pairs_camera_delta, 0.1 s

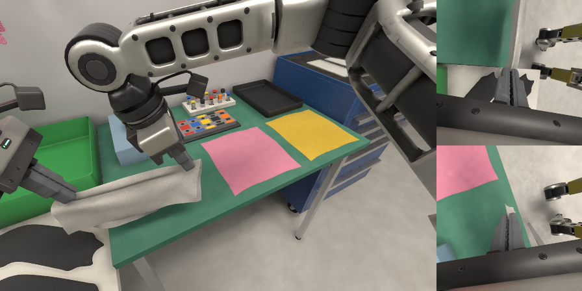R -59 31 374, 35 63 70, 35 60 -72, 2. L -246 76 321, 36 63 69, 34 60 -72, 2. Base. Head -20 40. Camera 465, 0 -77 -64

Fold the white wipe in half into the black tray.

R: position x=+0 y=+0 z=+0 rotation rx=+0.0 ry=+0.1 rz=-0.1 grip=+2 | L: position x=+0 y=+0 z=+0 rotation rx=+0.0 ry=+0.0 rz=+0.1 grip=+1 | base forward=+0 left=+0 turn_left=-0.1
